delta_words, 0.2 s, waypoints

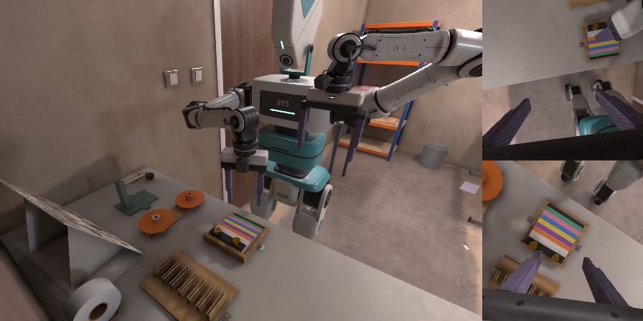R 10 437 559, 0 100 0, 98 0 -20, 80. L 235 273 572, 0 100 0, -81 0 59, 128. Base. Camera 623, 0 47 88, 100 0 0

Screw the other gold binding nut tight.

done
